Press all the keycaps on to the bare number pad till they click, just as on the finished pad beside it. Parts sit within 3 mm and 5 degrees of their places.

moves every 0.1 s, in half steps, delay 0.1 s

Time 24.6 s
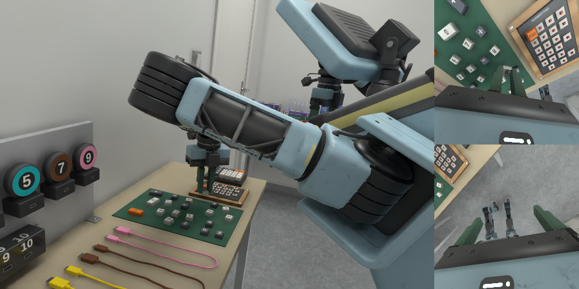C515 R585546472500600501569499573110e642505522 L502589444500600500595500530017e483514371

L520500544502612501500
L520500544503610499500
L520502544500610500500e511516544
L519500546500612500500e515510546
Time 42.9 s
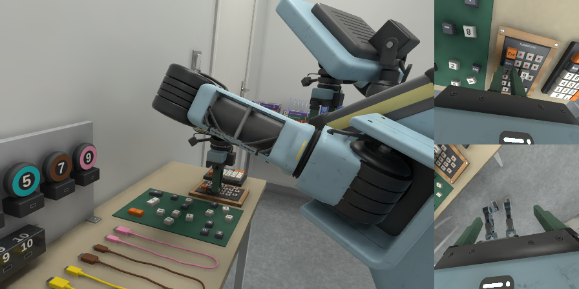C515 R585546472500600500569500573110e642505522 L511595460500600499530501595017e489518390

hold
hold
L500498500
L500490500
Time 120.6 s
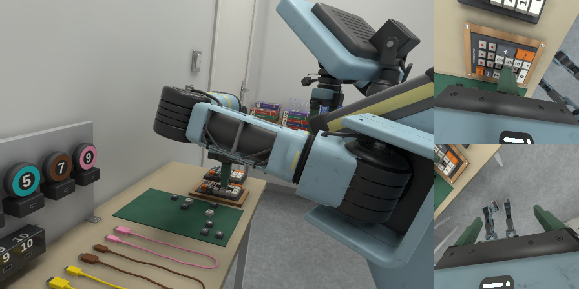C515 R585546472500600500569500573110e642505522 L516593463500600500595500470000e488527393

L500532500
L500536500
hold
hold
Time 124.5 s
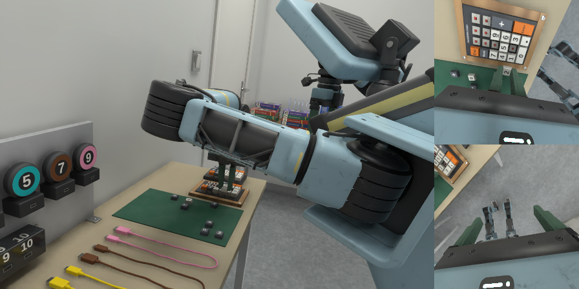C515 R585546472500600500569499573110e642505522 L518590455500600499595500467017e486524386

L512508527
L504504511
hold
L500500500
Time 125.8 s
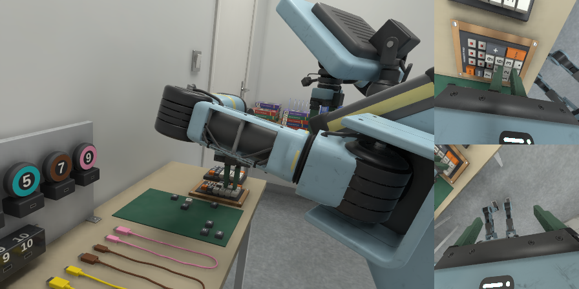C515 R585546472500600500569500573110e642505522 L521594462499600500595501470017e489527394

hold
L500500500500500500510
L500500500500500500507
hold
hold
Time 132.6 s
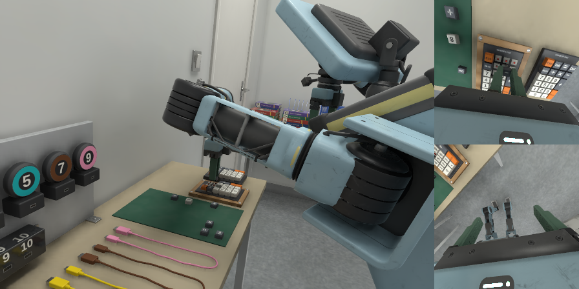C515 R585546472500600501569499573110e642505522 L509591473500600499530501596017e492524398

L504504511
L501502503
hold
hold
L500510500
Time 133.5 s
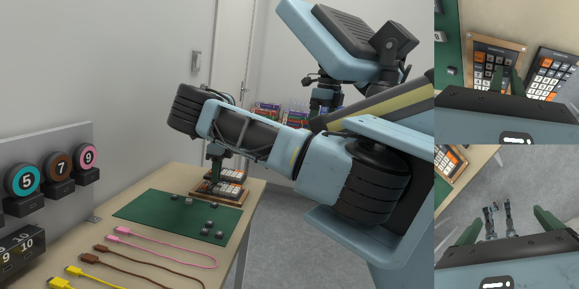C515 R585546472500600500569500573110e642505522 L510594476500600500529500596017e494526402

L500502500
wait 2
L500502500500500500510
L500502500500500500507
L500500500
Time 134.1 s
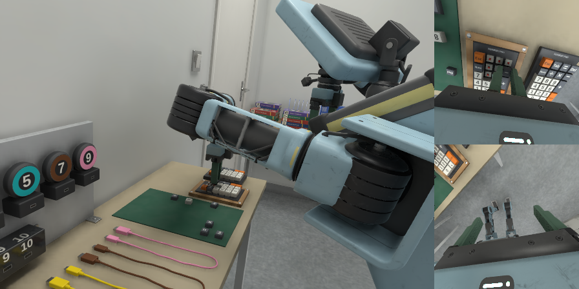C515 R585546472500600500569500573110e642505522 L509595475500600500529500596025e494527402

hold
L503494499
L504486500
L503484499
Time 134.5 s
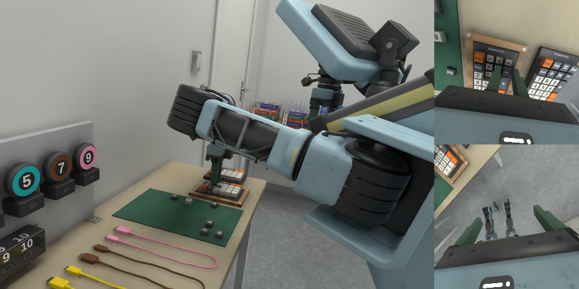C515 R585546472500600500569500573110e642505522 L510595475500600500530500596024e494526402

hold
hold
hold
L500500500500500500476
hold
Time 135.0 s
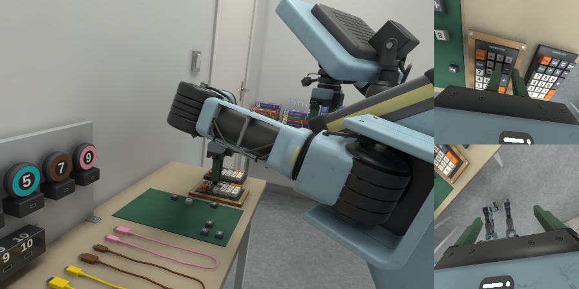C515 R585546472500600500569500573110e642505522 L510592475500600500530500596024e494525401

hold
hold
hold
hold
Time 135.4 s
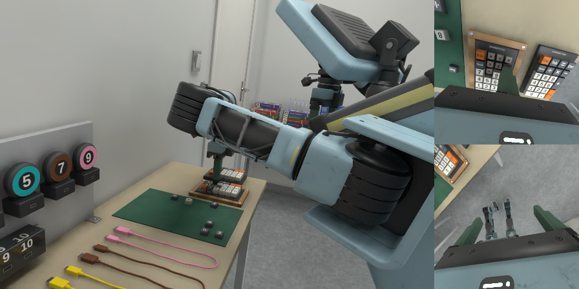C515 R585546472500600500569500573110e642505522 L510592475500600500530500596000e494525401

L500506500
L502516501
L502524501
L500532500
L500536500
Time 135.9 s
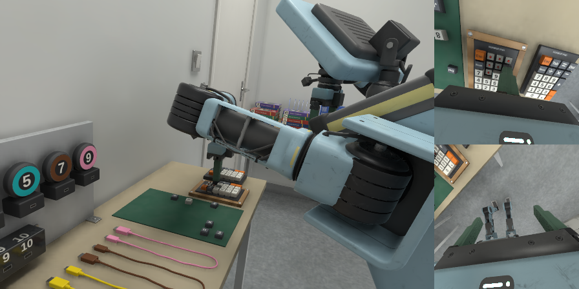C515 R585546472500600501569499573110e642505522 L510593475499600500529500596000e494526401

L500536500
hold
hold
L500514500
L500494496499502497525
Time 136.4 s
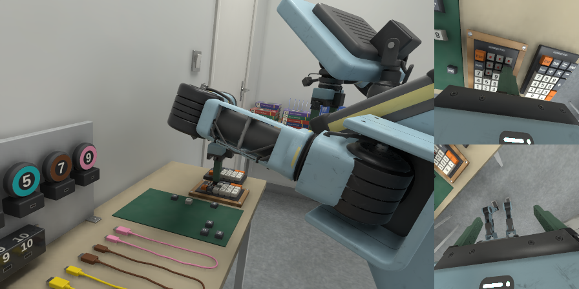C515 R586546471500600501569499573110e642505522 L510594475499600501529500596000e494526401

L500486476499504497500
L500482450500506500500
L499486412502508501500
L497494387500512500500e455482404
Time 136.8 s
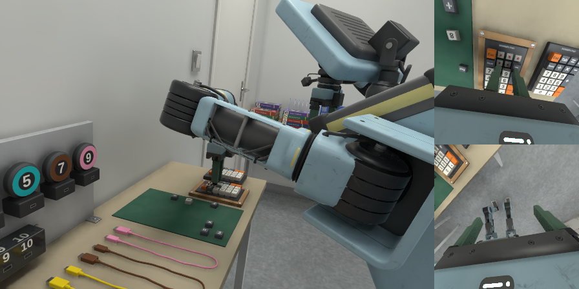C515 R585546472500600500569500573110e642505522 L510591468500600500533500594025e491524397

L495506388498512499500e461488404
L498516405498510499500e472498420
L500520436e482506446
L500516465500504500500e491504470
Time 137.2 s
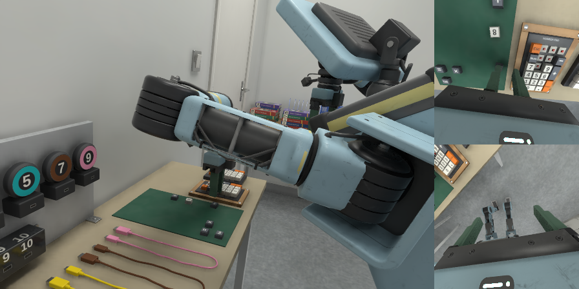C515 R585546472500600500569500573110e642505522 L510593446500600500540500592025e483522377

L500510485
hold
hold
hold
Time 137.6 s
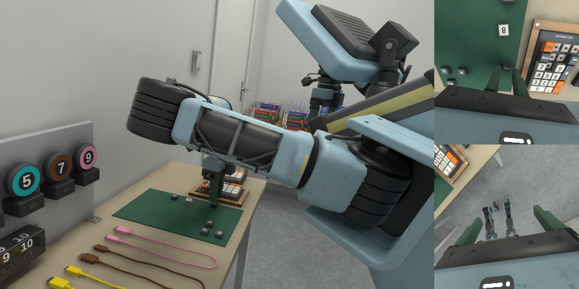C515 R585546472500600500569500573110e642505522 L510595443500600500541500591025e482523373

L500512500
L500522500
L500522500
L499514502
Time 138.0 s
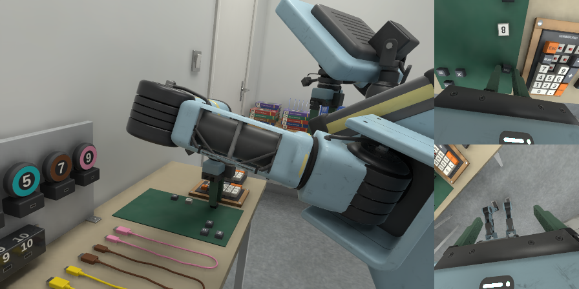C515 R585546472500600500569500573110e642505522 L510598443500600500541500591025e481524373

L500506500
L500502500
hold
L500500500500500500475
hold
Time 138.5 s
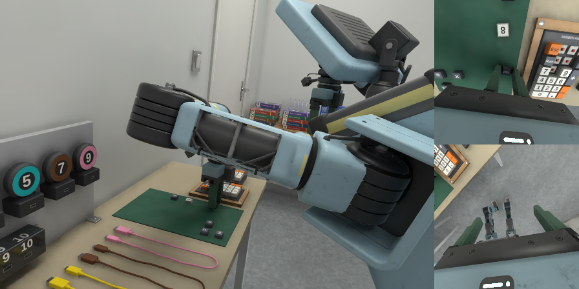C515 R585546472500600500569500573110e642505522 L510599443500600500541500591025e481525374

hold
hold
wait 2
L499486502500502500500
L498470504500508500500
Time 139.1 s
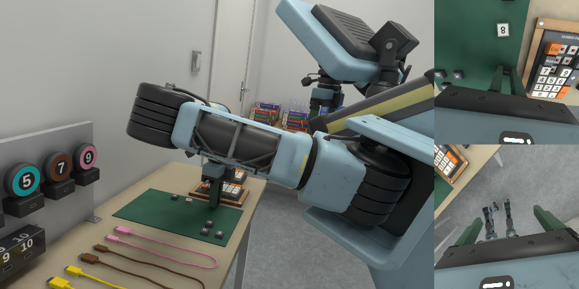C515 R585546472500600500569500573110e642505522 L510599443500600500541500591017e481525374

L497462512500530500500
L497464523500556500500
L497474531498582499500
L496486540500598500500e510498533
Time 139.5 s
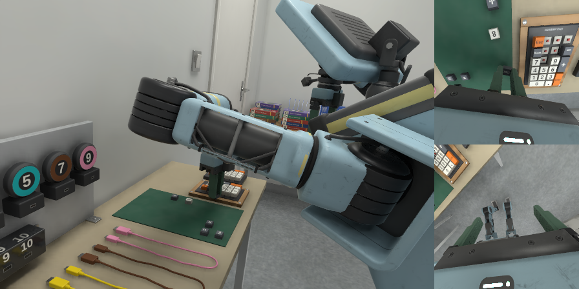C515 R585546472500600500569499573110e642505522 L509592445500600500561500579017e482523375

L497494542500606500500
L497498542502608501500
L495502541500608500500
L494500543500608500500
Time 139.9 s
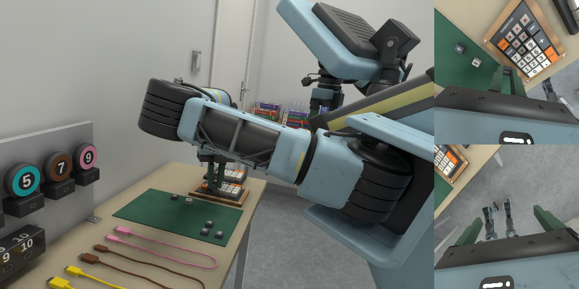C515 R585546472500600500569499573110e642505522 L509590454500600500599500515017e484524382

L497500542501608498500e512506536
L495500541500608500500
L495500541502608501500
L495500541503610499500
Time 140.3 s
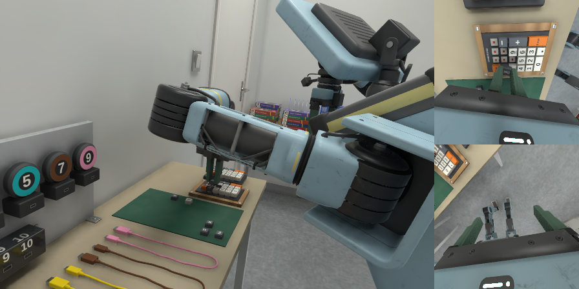C515 R585546472500600500569499573110e642505522 L507590463500600499579499439017e487526390

L495502541500608500500
L495502541500606500500
L497504536500590500500
L497508527502572501500
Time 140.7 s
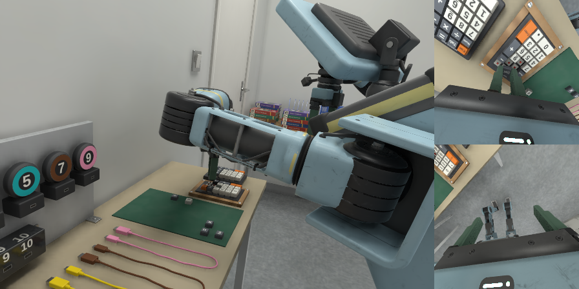C515 R585546472500600501569499573110e642505522 L506590472500600499510499401017e491530398

L498508519502550501500
L498506510500528500500
hold
L500500500500502500500
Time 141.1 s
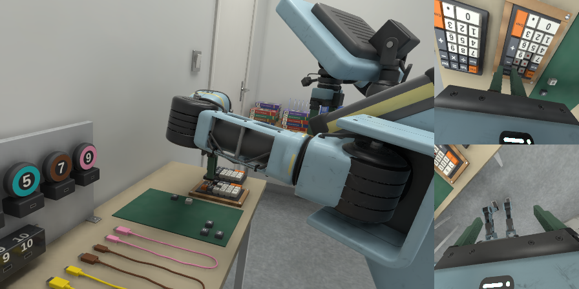C515 R585546472500600500569499573110e642505522 L506591477500600500471500404017e493532401

L500500500
hold
L500502500
L500510500
L500516500e500502500
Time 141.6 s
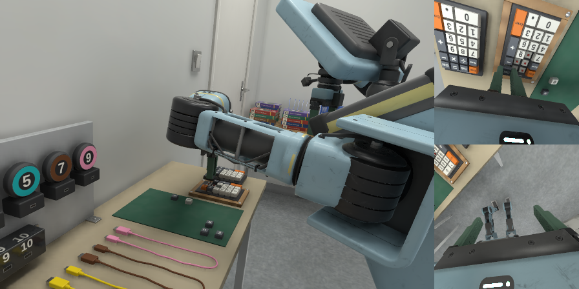C515 R585546472500600500569500573110e642505522 L506592477500600500470500404017e493532401

L500516500
L500510500
hold
hold
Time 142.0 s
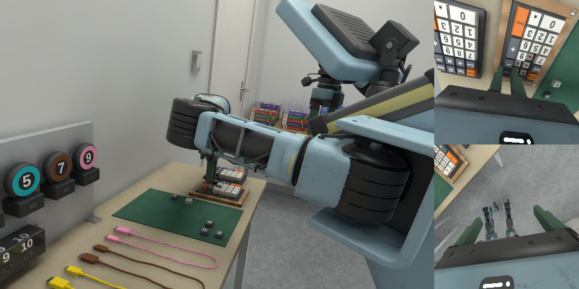C515 R585546472500600500569500573110e642505522 L506595477500600500470500404017e493533401

hold
L500500500500500500510
L500500500500500500507
hold
hold
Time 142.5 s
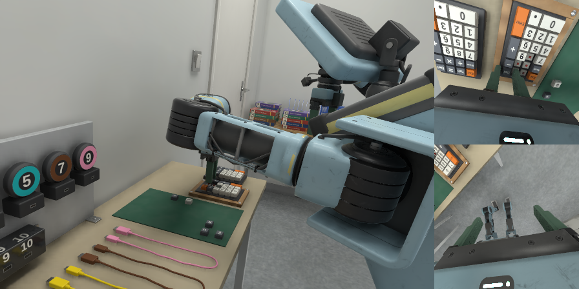C515 R585546472500600500569500573110e642505522 L506595477500600500470500404024e493533401

L500496500
L500488500
L500486500
L500492500
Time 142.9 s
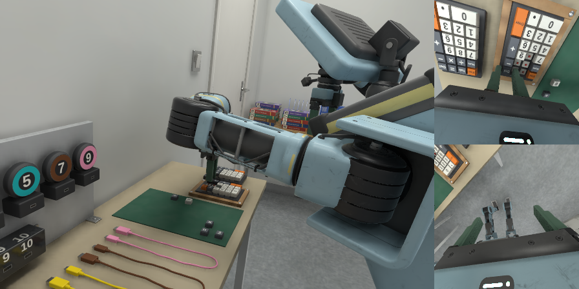C515 R585546472500600500569500573110e642505522 L506593477500600500470500404024e493532401

hold
hold
L500500500500500500476
hold
hold
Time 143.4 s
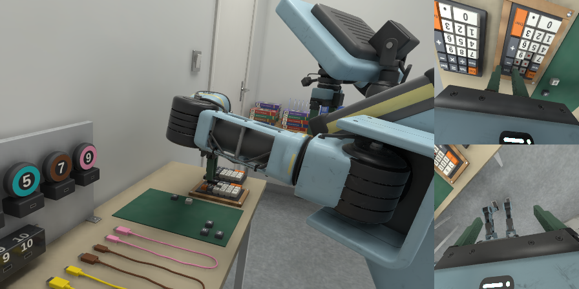C515 R585546472500600500569500573110e642505522 L506593477500600500470500404017e493532401

hold
L500502500
L500510500
L500520500
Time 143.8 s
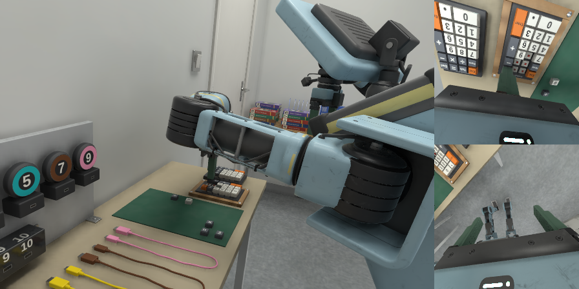C515 R585546472500600500569500573110e642505522 L506593477500600500470500404000e493532401

L500526500
L500536500
hold
L500536500
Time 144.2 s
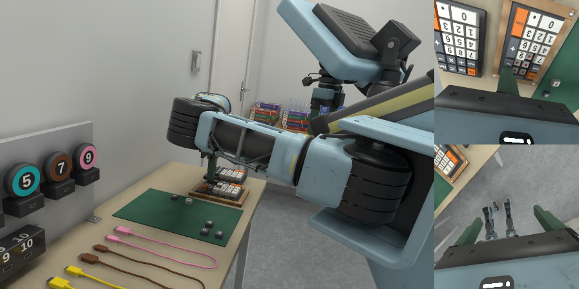C515 R586546471500600501569499573110e642505522 L506594477499600501471500404000e493533401

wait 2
L500514500
L499494497498498499525
L501486478500488500500
L499482454500472500500
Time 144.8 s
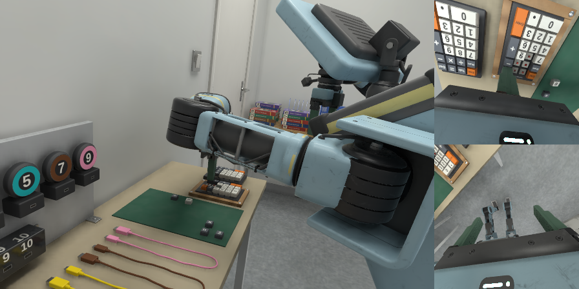C515 R585546472500600500569500573110e642505522 L506594477500600499471499404000e493532401

L497484422500450500500
L497488398500432500500e457476409
L495494382500420500500
L497498374501416498500
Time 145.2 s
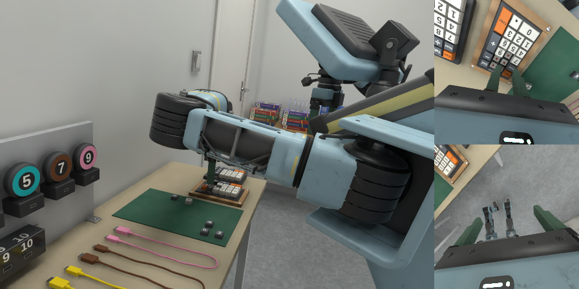C515 R585546472500600500569500573110e642505522 L505590461499600500505500400025e486529387

L497502372499414497500
L497500372498414499500
L497502372498414499500e491494376
L496504376498418499500
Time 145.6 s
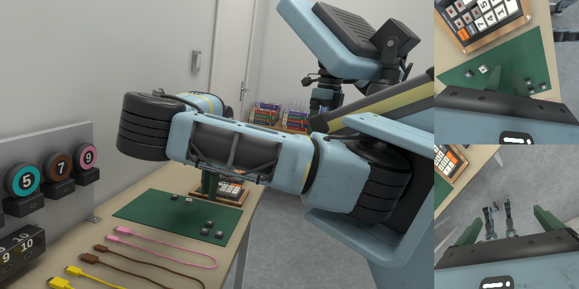C515 R585546472500600500569500573110e642504522 L505590434500600500564500423025e479528362

L497512392498428499500
L499518414498442499500
L499520443498462499500
L498516469500480500500
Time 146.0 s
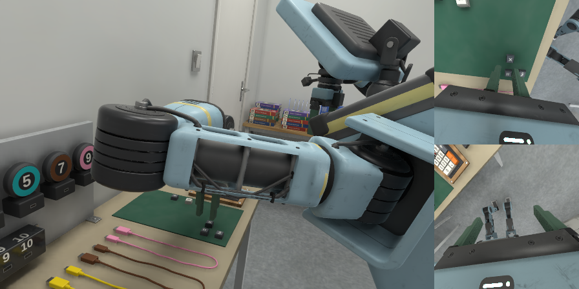C515 R585546472500600500569500573110e642505522 L504593411501600500594500466025e480529338

L499508487500492500500
hold
hold
hold
L499512502
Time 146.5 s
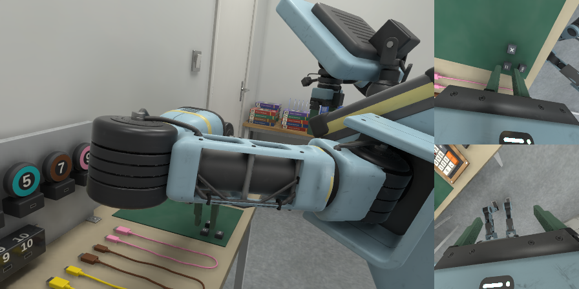C515 R585546472500600500569500573110e642505522 L504595406501600500597500475025e481531333

L500522500499498502500
L500522500
L500516500
hold
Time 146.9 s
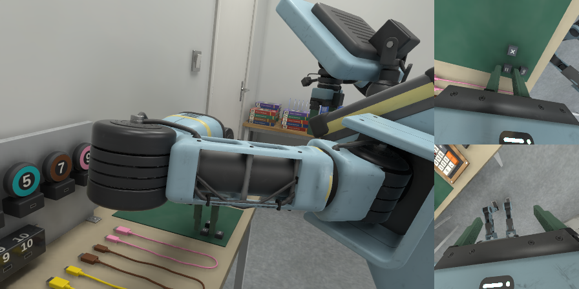C515 R585546472500600500569499573110e642505522 L504598406500600500597500476025e480532334

hold
L502500501500500500475
hold
hold
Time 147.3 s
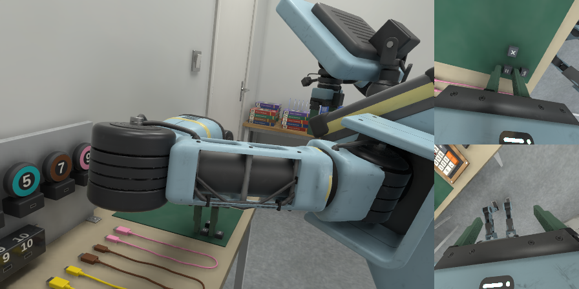C515 R585546472500600500569499573110e642505522 L504599406500600500597500476023e480533334

hold
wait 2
L498484504
L499470513
Re498500499 L500464539500502500500e494474539
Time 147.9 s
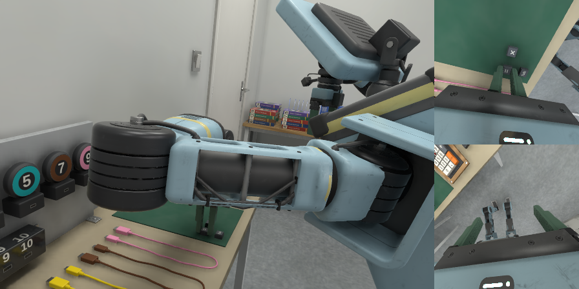C515 R585546472500600500569499573110e642505522 L504598407500600500597500476017e480532335

L500464570
L501472603500504500500
L500484624
L500494633500504500500e507492632
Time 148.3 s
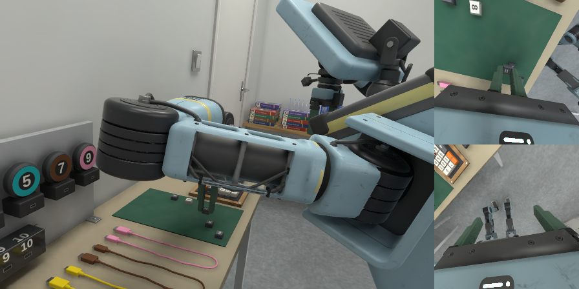C515 R585546472500600501569499573110e642505522 L504590421500600500597500474017e479527349

L501498636e517496630
L502502634502504501500e527500623
L501504632e535504614
L498506613502502501500
